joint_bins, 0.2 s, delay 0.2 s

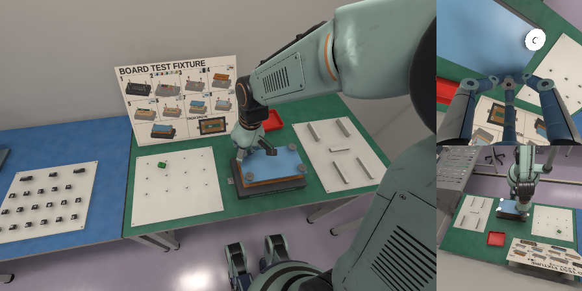R joints -9 5 122 -2 43 -77, 356 60 119, -1 0 -100, 5 100 0, 20, tips 0 -18 145, 15 9 145, -15 10 145. Torso joints 165. Base. Head -10 56. Camera 50 198 643, 55 -10 -83, -17 -98 0

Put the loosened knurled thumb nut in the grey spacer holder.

127 127 128 126 129 39 10 128 128 128 128 128 128 127 128 128 128 128 128 128 128 128
